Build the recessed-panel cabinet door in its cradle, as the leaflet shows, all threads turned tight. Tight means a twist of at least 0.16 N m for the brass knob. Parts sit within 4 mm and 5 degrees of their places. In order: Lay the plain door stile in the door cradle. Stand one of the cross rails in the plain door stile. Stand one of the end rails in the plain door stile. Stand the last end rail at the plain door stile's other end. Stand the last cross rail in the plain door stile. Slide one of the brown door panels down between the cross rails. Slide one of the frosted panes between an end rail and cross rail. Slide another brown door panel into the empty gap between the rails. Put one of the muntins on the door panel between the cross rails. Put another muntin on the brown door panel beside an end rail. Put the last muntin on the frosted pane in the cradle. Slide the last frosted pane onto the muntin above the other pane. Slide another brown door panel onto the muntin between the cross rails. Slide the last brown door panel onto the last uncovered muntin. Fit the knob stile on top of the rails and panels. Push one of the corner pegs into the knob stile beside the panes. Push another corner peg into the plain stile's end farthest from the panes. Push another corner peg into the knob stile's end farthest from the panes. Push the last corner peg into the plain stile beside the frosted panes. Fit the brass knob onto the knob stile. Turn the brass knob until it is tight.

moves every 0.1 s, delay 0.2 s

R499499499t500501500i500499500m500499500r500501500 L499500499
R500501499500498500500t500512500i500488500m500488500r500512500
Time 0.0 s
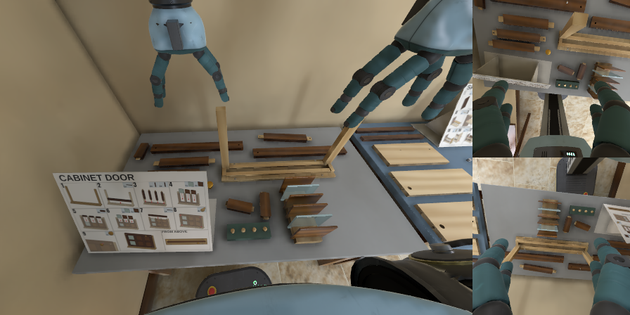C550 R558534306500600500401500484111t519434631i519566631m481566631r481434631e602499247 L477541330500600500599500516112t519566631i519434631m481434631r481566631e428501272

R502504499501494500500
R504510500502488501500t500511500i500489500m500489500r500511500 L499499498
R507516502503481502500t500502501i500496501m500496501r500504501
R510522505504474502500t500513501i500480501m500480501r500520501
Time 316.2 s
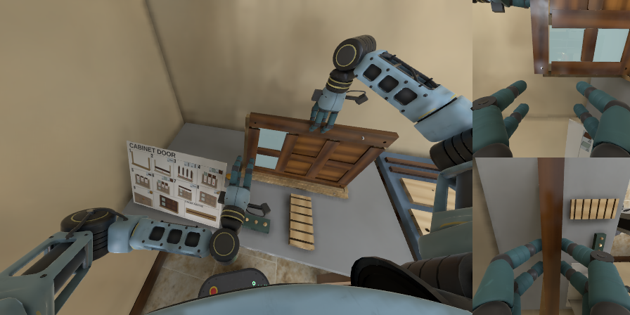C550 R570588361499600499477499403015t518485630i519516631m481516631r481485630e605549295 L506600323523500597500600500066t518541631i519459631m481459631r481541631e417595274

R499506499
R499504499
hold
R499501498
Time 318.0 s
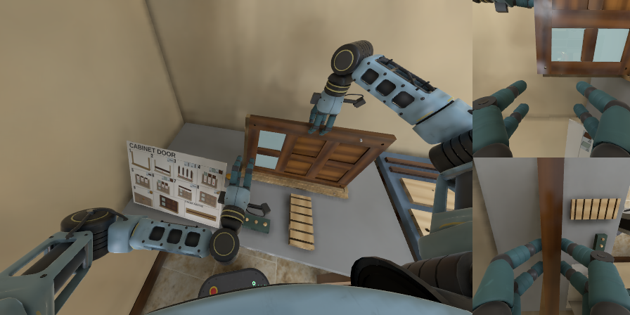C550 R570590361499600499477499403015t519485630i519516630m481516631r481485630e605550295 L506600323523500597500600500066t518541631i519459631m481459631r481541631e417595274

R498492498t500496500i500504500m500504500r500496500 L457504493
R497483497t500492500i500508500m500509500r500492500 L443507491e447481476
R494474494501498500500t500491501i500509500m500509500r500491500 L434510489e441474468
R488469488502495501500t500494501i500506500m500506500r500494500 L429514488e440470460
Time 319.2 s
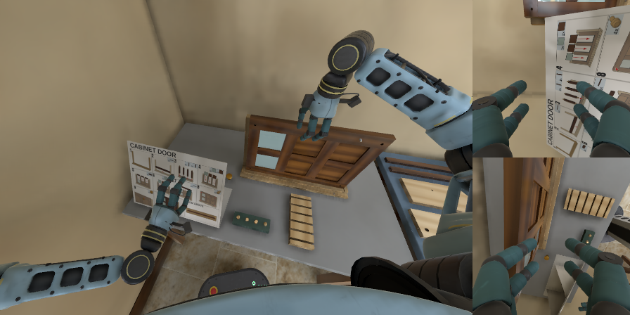C550 R554584347496600506501506400037t519473631i519526631m481527631r481474631e609549292 L451614315524500597500600500066t518541631i519459631m481459631r481541631e378573242

R462561469497480497500 L450532491
R463561469497480498500 L463525493
R464560468498479498500 L475517495
R465559467498479499500 L486509497
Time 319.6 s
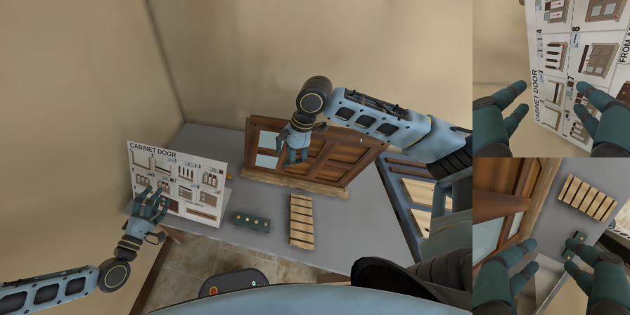C550 R541603336498600503526503403037t519473631i519526631m481527631r481474631e607555294 L431626312523500597500600500066t518541631i519459631m481459631r481541631e375569234

R466559466499479499500e478523513
R466559466499480500500
R467558466500480500500
R470557468500482500500
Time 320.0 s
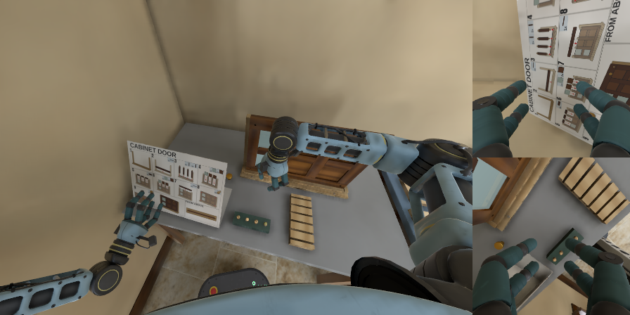C550 R529624325501600500548500412037t519473631i519526631m481527631r481474631e600564299 L424631311523500597500600500066t518541631i519459631m481459631r481541631e375569233

R474554471500484501500
R480547478500487501500
R486539484500491501500
R493528491
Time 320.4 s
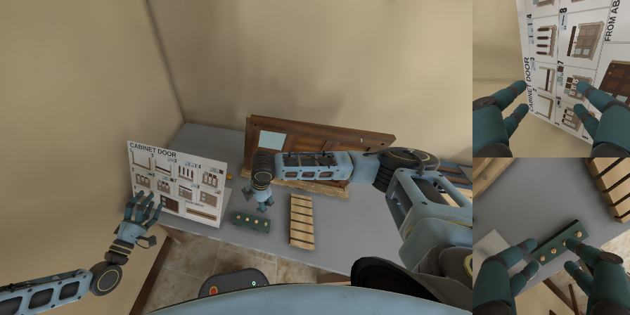C550 R518643315501600500566499425037t519473631i519527631m481527631r481474631e591573302 L424631311523500597500600500066t518541631i519459631m481459631r481541631e375569233

R498519496
R500510498
hold
hold
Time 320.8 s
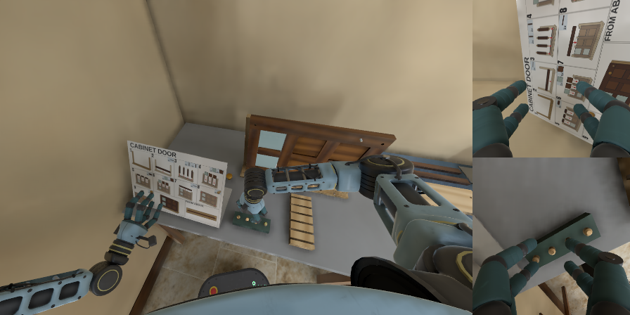C550 R514655311501600499572499431037t519473631i519527631m481527631r481474631e587578302 L424631311523500597500600500066t518541631i519459631m481459631r481541631e375569233

hold
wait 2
R502500500 L502500499
L503500500
R502500500
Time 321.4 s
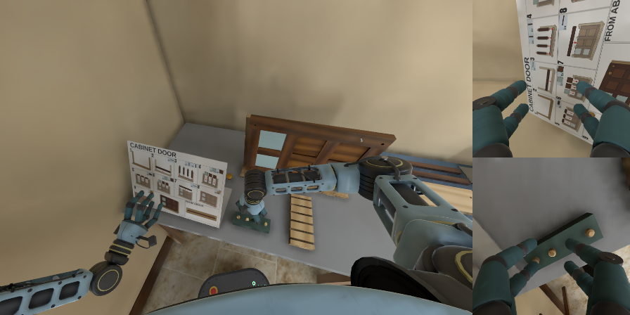C550 R514656311501600500572499431037t519473631i519527631m481527631r481474631e587579302 L424631311523500597500600500066t518541631i519459631m481459631r481541631e375569233

hold
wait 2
R501503499t500505500i500496500m500495500r500504500
R501506499500499500500
R501512499t500505500i500496500m500495500r500504500
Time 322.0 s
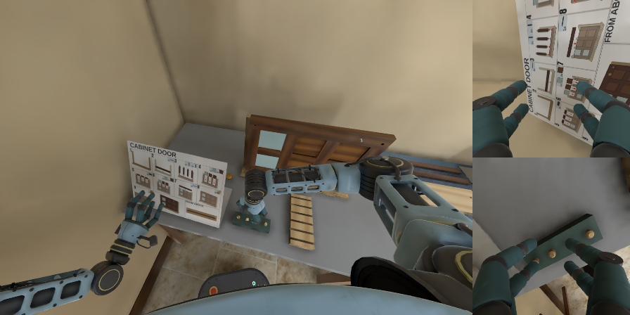C550 R514656311501600500572499431037t519473631i519527631m481527631r481474631e587579302 L425631311523500597500600500066t518541631i519459631m481459631r481541631e375569233

R501516499500499501500t500501500i500499500m500499500r500501500
R501517499t500506498i500492498m500491498r500508498
R501515499t500501500i500497500m500498500r500502500
R501511499t500506498i500492498m500492497r500507498
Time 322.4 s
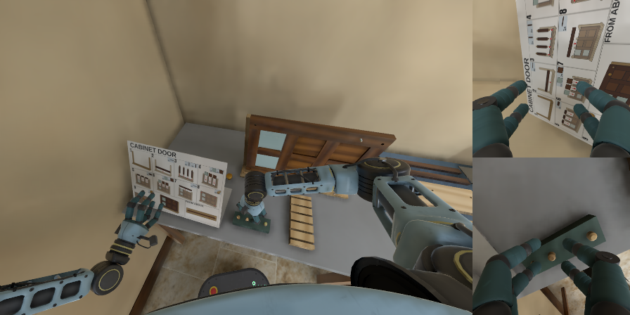C550 R514659311501600499573499431028t519479631i519523631m481522631r481478631e586580302 L425631311523500597500600500066t518541631i519459631m481459631r481541631e375569233

R501508499t500498501i500502501m500501501r500498501
R500505499i500502501m500502501r500499501
R500503499t500497501
Rr500499501
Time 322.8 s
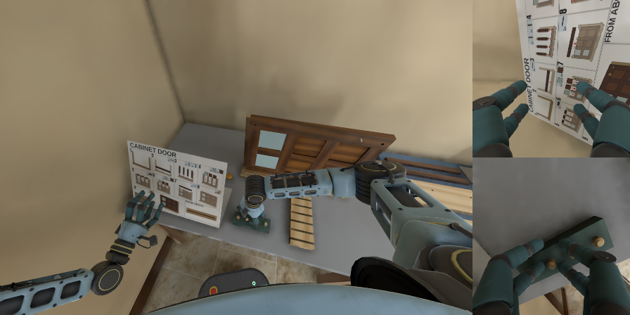C550 R515664311500600499573499431018t519483630i519517630m481516630r481482630e586582301 L425631311523500597500600500066t518541631i519459631m481459631r481541631e375569233

R501501499
Rm500502501r500499501
Rr500498501
Ri500501501m500503501
hold
Rt500505500i500496500m500496500r500504500
Ri500495500
Rm500495500r500505500
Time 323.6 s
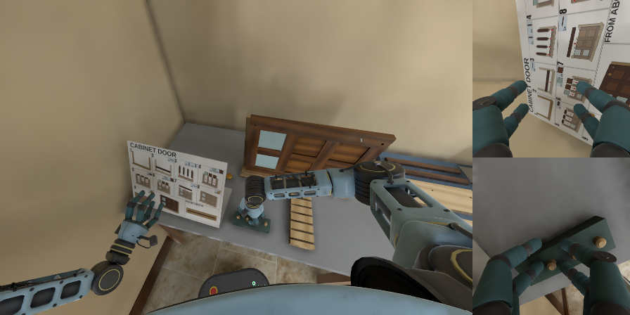C550 R514664311500600499573500431023t519480631i519519631m481519631r481481631e585582301 L425631311523500597500600500066t518541631i519459631m481459631r481541631e375569233

Rt500505500i500495500m500495500r500505500
Rt500505500i500495500m500495500r500505500
Rt500505500i500495500m500495500r500505500
Rt500505500i500495500m500494500r500505500
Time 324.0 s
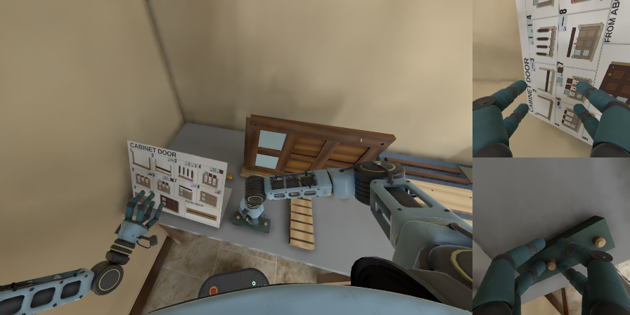C550 R514664311500600499573500431013t519485631i519515631m481516631r481485631e585582301 L425631311523500597500600500066t518541631i519459631m481459631r481541631e375569233

R501502500501500500500t500505500i500495500m500499500r500499500
Rt500505500i500495500r500499499
Rt500504500i500495500
R501501500t500501499i500498499m500495498r500505499
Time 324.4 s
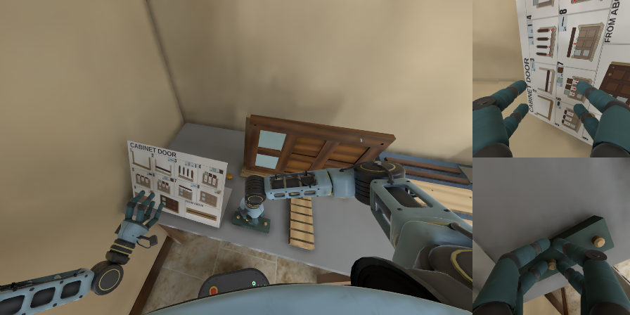C550 R514664311500600499573499432001t519492631i519509631m481515632r481487632e585582301 L425631311523500597500600500066t518541631i519459631m481459631r481541631e375569233

R500500500t500504498i500493497m500490497r500510497
R500497500t500502499i500496498m500493498r500507499
R501493500t500502499r500506498
R501488500
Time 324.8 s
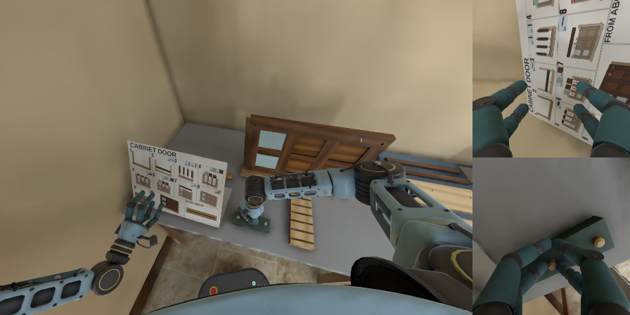C550 R515664311500600500573500431000t519494631i519507631m481514631r481487631e585582301 L425631311523500597500600500066t518541631i519459631m481459631r481541631e375569233

R501482499
R501478499
R501476499
R501476500
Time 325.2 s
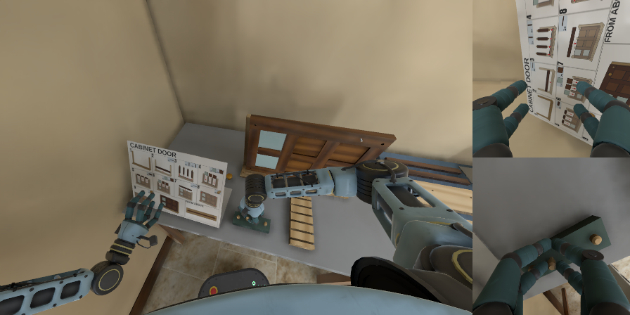C550 R515661311500600500573500432000t519494631i519507631m481514631r481488631e586581301 L425631311523500597500600500066t518541631i519459631m481459631r481541631e375569233

R501479499
R501484499
hold
hold
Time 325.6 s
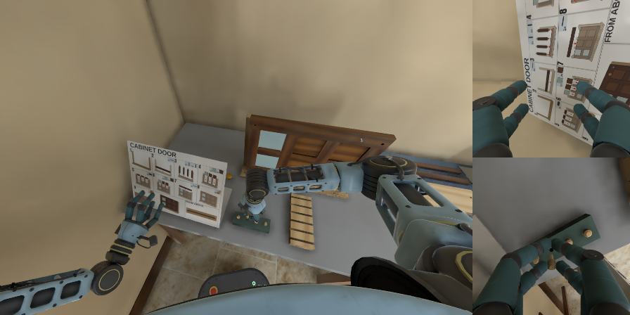C550 R515653311500600500573500431000t519494631i519507631m481514631r481488631e588578302 L425631311523500597500600500066t518541631i519459631m481459631r481541631e375569233

hold
hold
R500500500
R500500504503500500500
R500499513509501499500
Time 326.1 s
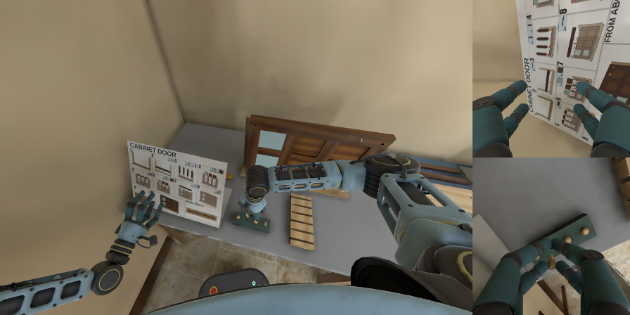C550 R515651311500600500573500431000t519494631i519507631m481514631r481488631e588577302 L425631311523500597500600500066t518541631i519459631m481459631r481541631e375569233

R499496524517502498500e497504500
R497491536525503498500e495509498
R495484546532505499500e495514496
R494475554539508501500e494516495
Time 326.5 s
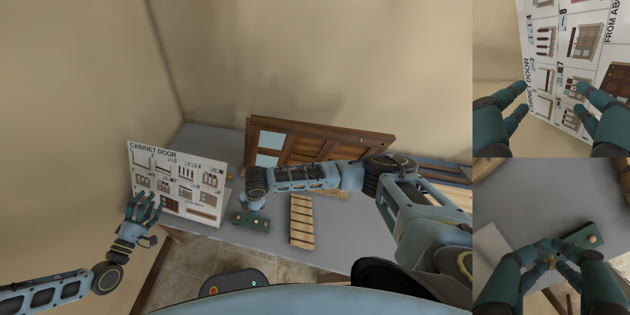C550 R514650317502599512572507431000t519494631i519507631m481514631r481488631e588577302 L425631311523500597500600500066t518541631i519459631m481459631r481541631e375569233

R493463558544512504500e494518494
R494449558549515507500e493519492
R496436553551518511500e493520491
R500427545552519514500e493520490
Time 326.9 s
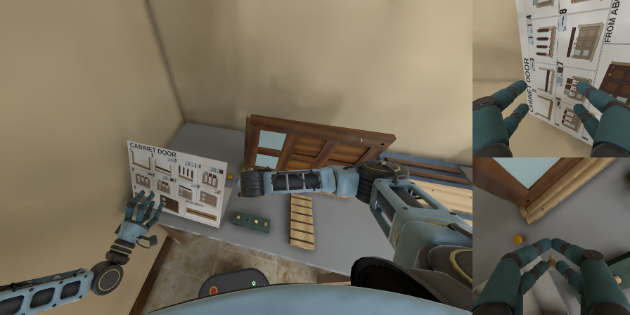C550 R512641336503585553565538434000t519494631i519507631m481514631r481488631e586582301 L425631311523500597500600500066t518541631i519459631m481459631r481541631e375569233

R505422534551520517500e493519490
R510422522548519518500e493518490
R513428511543517518500e494516491
R515437503537515517500e495514492
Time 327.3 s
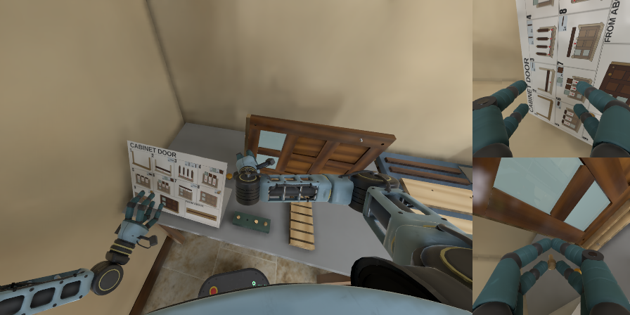C550 R512617352509544590542580457000t519494631i519507631m481514631r481488631e584588298 L425631311523500597500600500066t518541631i519459631m481459631r481541631e375569233

R514450498530512514500e495511493
R512464496522509510500e496508495
R508479496514506506500
hold
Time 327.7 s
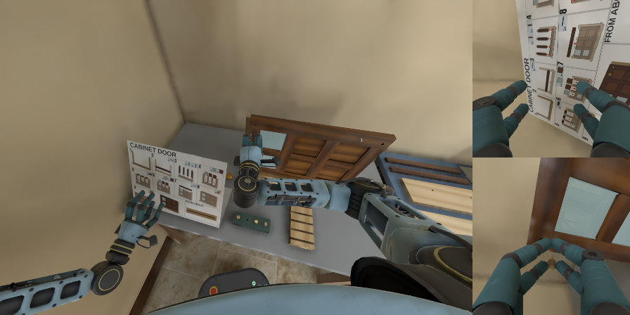C550 R517595354520508598521597488000t519494631i519507631m481514631r481488631e582593295 L425631311523500597500600500066t518541631i519459631m481459631r481541631e375569233

hold
Rt500501499i500498498
hold
Rt500502499i500497498
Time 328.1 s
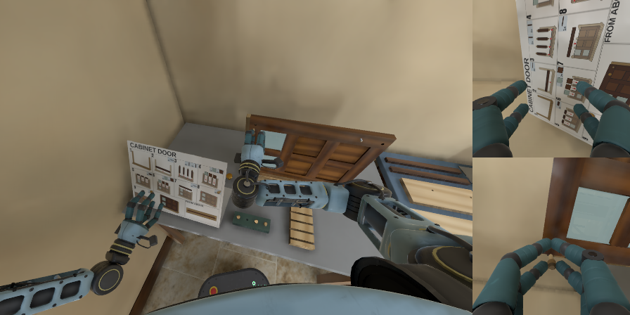C550 R518592353523500597517598495000t519494631i519507631m481514631r481488631e581594294 L425631311523500597500600500066t518541631i519459631m481459631r481541631e375569233

Ri500497499
R502500501
R502501503
R503502506
R503503508
R504503509
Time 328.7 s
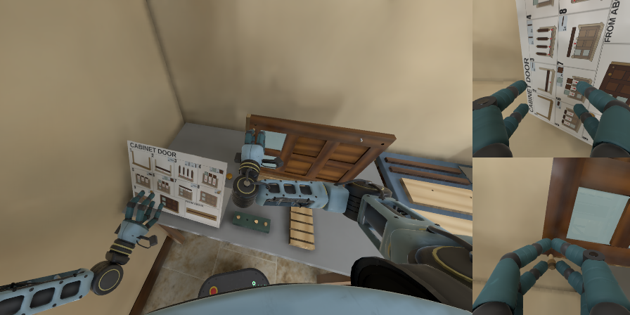C550 R518592354524500597517598496000t519494630i519507630m481514631r481488631e581594294 L425631311523500597500600500066t518541631i519459631m481459631r481541631e375569233

R504503509
R504503508
R503502507
hold
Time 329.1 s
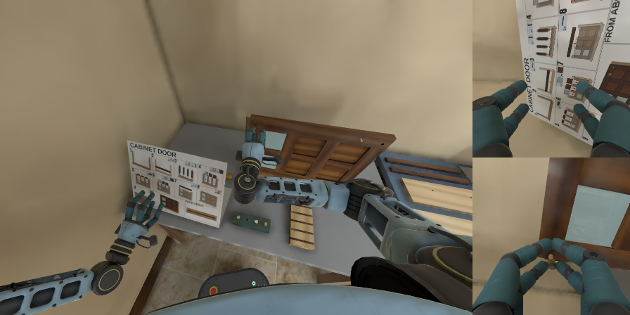C550 R519593357524500597517598496000t519494630i519507630m481514631r481488631e582594294 L425631311523500597500600500066t518541631i519459631m481459631r481541631e375569233

hold
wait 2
R501499502499501501500
R501498504497502501500
R501498506496502501500
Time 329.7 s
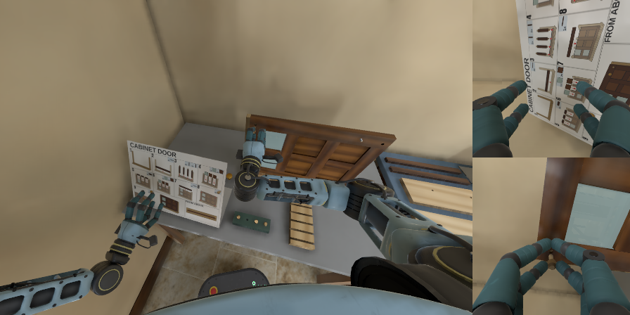C550 R519594359523500597517598496000t519494630i519507630m481514631r481488631e582593294 L425631311523500597500600500066t518541631i519459631m481459631r481541631e375569233

R502498506496502501500
R502499505
R502499504
R502499504
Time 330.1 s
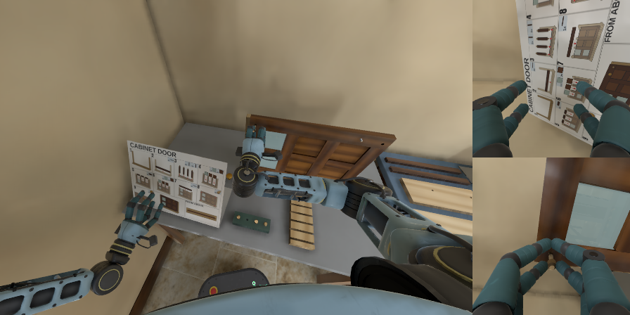C550 R520593361526504597516598491000t519494630i519507630m481514631r481488631e581593295 L425631311523500597500600500066t518541631i519459631m481459631r481541631e375569233

R502500504
R503500505
R503500506
R503499508
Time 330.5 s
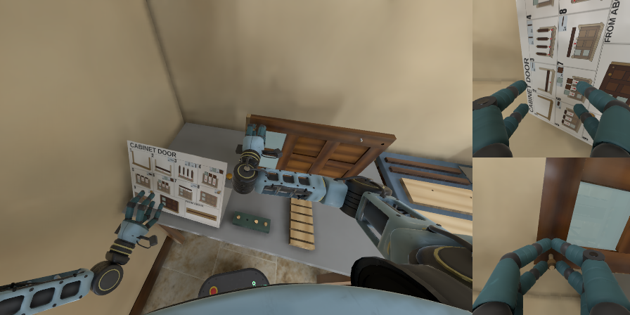C550 R520593363526505596515598490000t519494630i519507630m481514631r481488631e581593296 L425631311523500597500600500066t518541631i519459631m481459631r481541631e375569233

R503499509
R503499509
R503499507
R502499504
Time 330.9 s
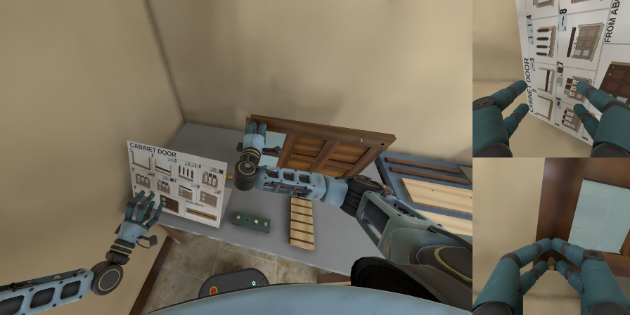C550 R521593365526505596515598490000t519494630i519507630m481514631r481488631e581592296 L425631311523500597500600500066t518541631i519459631m481459631r481541631e375569233

hold
hold
hold
R501500500
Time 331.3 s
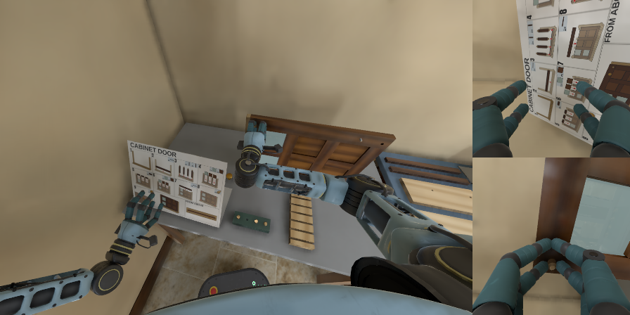C550 R521593367526505596515598491000t519494630i519507630m481514632r481488631e581592297 L425631311523500597500600500066t518541631i519459631m481459631r481541631e375569233

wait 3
Rt500501500i500498499r500504499
Rt500496501i500503500m500498499r500500499
Rt500489500i500510500m500504499r500494500
Rt500486501i500513501m500507500r500491501
Rt500489500r500490501
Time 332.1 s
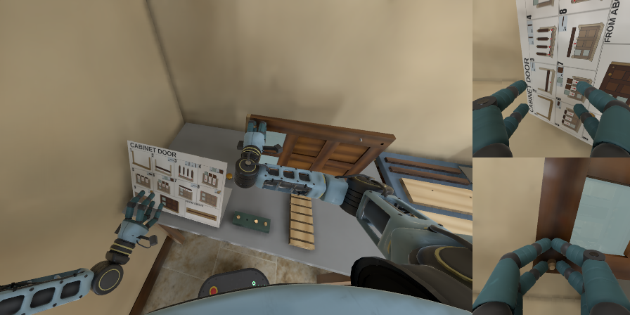C550 R521593367526505596515598491000t519492631i519508630m481515632r481488630e581592296 L425631311523500597500600500066t518541631i519459631m481459631r481541631e375569233

Rt500492500m500504500r500490501
Rt500495500i500503500r500491501
Rt500499500
Rr500494501
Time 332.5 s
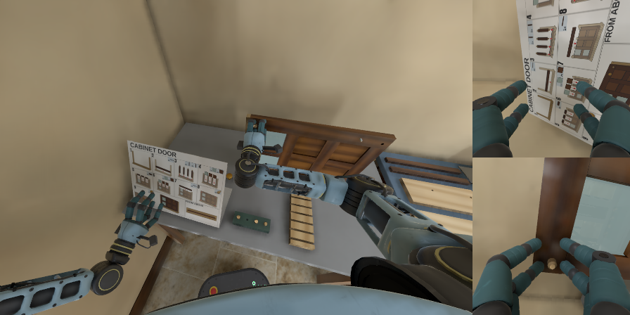C550 R521593367526505596515598491025t519479631i519520631m481521631r481481630e581592296 L425631311523500597500600500066t518541631i519459631m481459631r481541631e375569233

R502499501
R502499499t500501500
R501499496
R500499492r500496502
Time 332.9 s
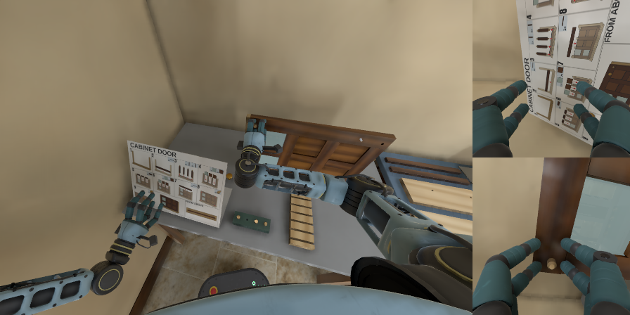C550 R521593367526505596516598491026t519478631i519521631m481521631r481478630e581592296 L425631311523500597500600500066t518541631i519459631m481459631r481541631e375569233

R498497488r500499501
R498494488r500503500
R498489491r500504499
R498487495
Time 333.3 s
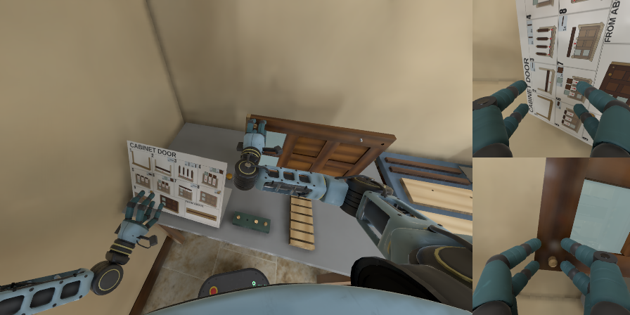C550 R520593364526505596515598490025t519479631i519521631m481521631r481475632e581592296 L425631311523500597500600500066t518541631i519459631m481459631r481541631e375569233

R499488499r500502500
R500492502
R502496503r500501500
R502498504
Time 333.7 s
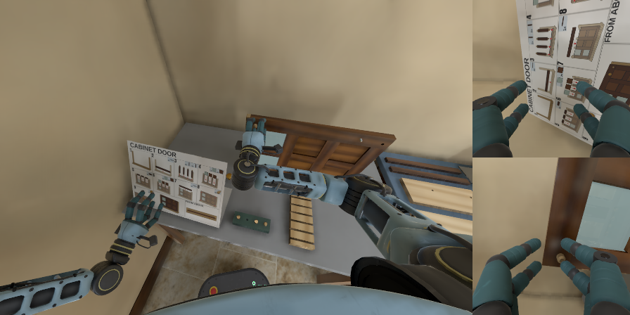C550 R519589363526505596515598490025t519479631i519521631m481521631r481478631e580592297 L425631311523500597500600500066t518541631i519459631m481459631r481541631e375569233

R503499504
R502499503
R502500502
R502500501
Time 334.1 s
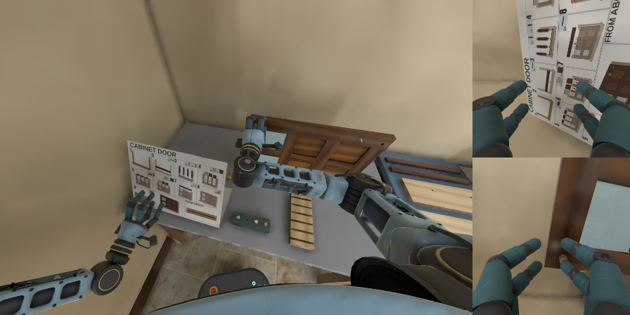C550 R520588365526505596515598490025t519479631i519521631m481521631r481479631e580591297 L425631311523500597500600500066t518541631i519459631m481459631r481541631e375569233

R501500498
R500499494
R499497489
R498495486
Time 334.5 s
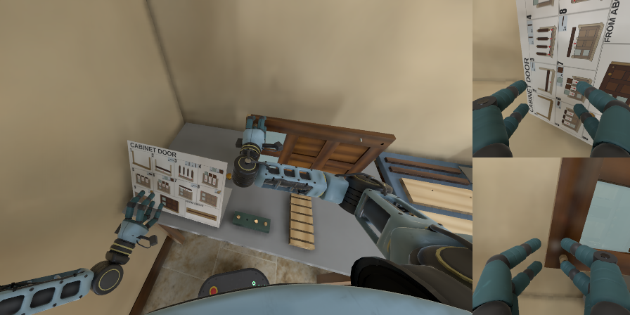C550 R520588365526506596515598490025t519479631i519521631m481521631r481479631e580591297 L425631311523500597500600500066t518541631i519459631m481459631r481541631e375569233

R499496489
hold
R501499498
hold
